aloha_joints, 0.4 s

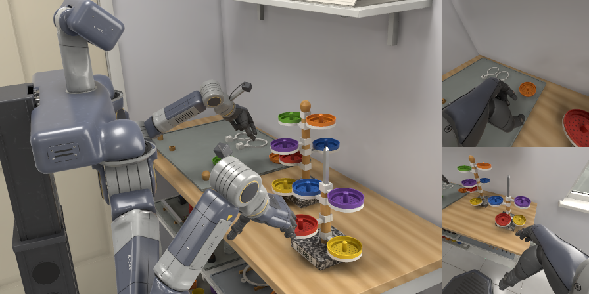R joints 94 54 -48 121 96 -104 22, 322 -291 1072, -13 47 -87, 99 12 -9, 96, tips 15 -12 123, 21 106 124, 4 106 125, -13 107 122, -28 104 102. L joints 60 61 -64 98 26 -87 88, 579 366 1017, 41 -22 -89, -47 -88 0, 21, tips 15 -22 124, 15 -72 125, 6 -44 74, -10 -40 66, -21 -39 60. Torso joints 586. Base. Camera -12 -1152 1631, 28 89 -37, 94 -32 -7
[1.046, 1.057, -1.113, 1.711, 0.454, -1.518, 1.532, 0.22, 0.015, -0.022, 0.124, 0.015, -0.072, 0.125, 0.006, -0.044, 0.074, -0.010, -0.040, 0.066, -0.021, -0.039, 0.060, 1.638, 0.950, -0.835, 2.105, 1.669, -1.813, 0.381, 1.00, 0.015, -0.012, 0.123, 0.021, 0.106, 0.124, 0.004, 0.106, 0.125, -0.013, 0.107, 0.122, -0.028, 0.104, 0.102, 0.586, 0.000, 0.000, 0.000]

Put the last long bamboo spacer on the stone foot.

[1.075, 0.910, -1.230, 1.725, 0.263, -1.476, 1.663, 0.22, 0.015, -0.022, 0.124, 0.015, -0.071, 0.125, 0.006, -0.043, 0.074, -0.010, -0.040, 0.066, -0.021, -0.039, 0.060, 1.639, 0.948, -0.837, 2.106, 1.667, -1.813, 0.379, 1.00, 0.015, -0.012, 0.123, 0.021, 0.106, 0.124, 0.004, 0.106, 0.125, -0.013, 0.107, 0.122, -0.028, 0.104, 0.102, 0.587, 0.000, 0.000, 0.000]
